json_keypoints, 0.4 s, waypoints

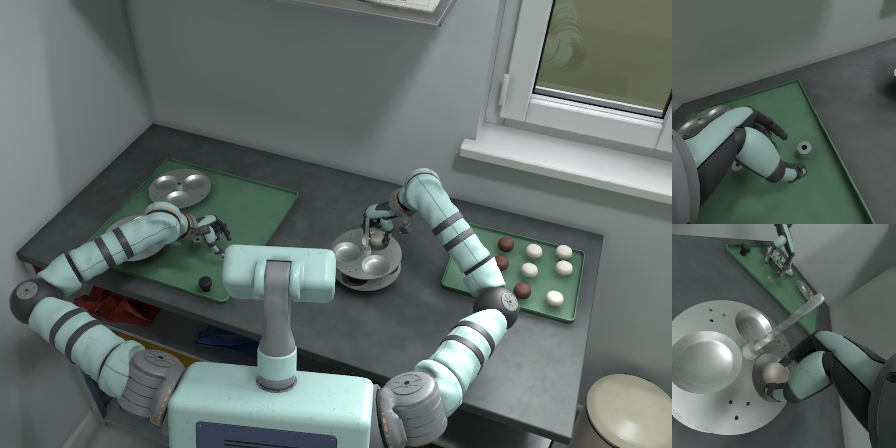R 634 -136 80, 0 0 -100, 38 92 1, 17, tips 13 18 104, 13 58 105, 5 38 54. L 592 217 54, 0 -47 -88, -100 1 0, 27, tips 13 -12 104, 13 -66 105, 6 -37 62. Base. Camera -476 -177 1155, 73 9 -68, 12 -99 0
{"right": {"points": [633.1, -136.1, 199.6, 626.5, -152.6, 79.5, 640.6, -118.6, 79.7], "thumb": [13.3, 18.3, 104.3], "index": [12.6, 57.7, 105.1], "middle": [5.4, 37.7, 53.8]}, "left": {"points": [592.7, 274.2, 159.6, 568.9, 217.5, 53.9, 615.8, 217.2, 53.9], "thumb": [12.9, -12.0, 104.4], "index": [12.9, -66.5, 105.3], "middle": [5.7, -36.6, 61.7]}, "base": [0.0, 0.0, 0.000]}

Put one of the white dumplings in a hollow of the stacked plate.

{"right": {"points": [632.4, -135.9, 198.2, 626.2, -151.1, 78.1, 639.8, -119.6, 78.3], "thumb": [13.2, 19.0, 104.3], "index": [12.7, 56.8, 105.2], "middle": [5.5, 37.7, 54.0]}, "left": {"points": [592.7, 274.1, 159.7, 568.8, 217.8, 53.8, 615.8, 217.2, 53.9], "thumb": [12.7, -11.6, 104.4], "index": [12.9, -67.2, 105.3], "middle": [5.7, -36.6, 61.8]}, "base": [0.4, -0.8, 0.000]}
